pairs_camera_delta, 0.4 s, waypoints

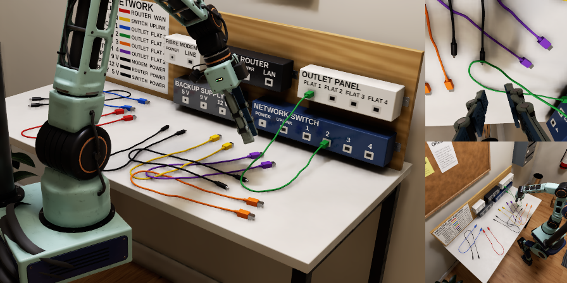R 86 -24 1450, 38 88 27, 26 -38 89, 32. Base. Camera 1492, 4 -91 -41

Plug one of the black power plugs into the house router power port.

position x=-23 y=+69 z=+23 rotation rx=-0.1 ry=+16.7 rz=+8.5 | base forward=+0 left=+0 turn_left=+0.0
